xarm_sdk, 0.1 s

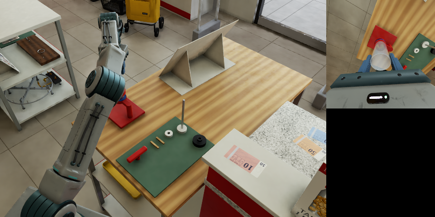R 698 124 258, 1 0 -100, 12 -99 0, 51. Camera -179 -423 1044, 66 25 -71, 36 -93 0
arm.set_servo_cartesian([697.7, 123.9, 257.6, 179.9, -0.3, 7.1])
arm.set_gripper_position(395)

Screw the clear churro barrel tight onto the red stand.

arm.set_servo_cartesian([697.4, 124.6, 248.3, 179.9, -0.3, 7.1])
arm.set_gripper_position(317)
